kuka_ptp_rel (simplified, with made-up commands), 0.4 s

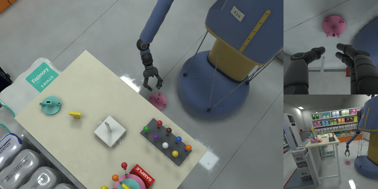R joints -20 33 -15 80 -41 -9 -98, 358 -303 204, 25 53 -81, -90 43 0, 33, tips 0 -29 176, 15 27 178, -15 27 178. Torso joints 620. Base. Camera 1018 132 2260, -26 -21 -94, -66 75 1

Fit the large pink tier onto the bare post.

PTP_REL {A1 3.92, A2 -4.00, A3 -3.05, A4 -10.49, A5 2.06, A6 3.17, A7 -5.66}
GRIP(33.2)
SET_torso({t1 -1.4})
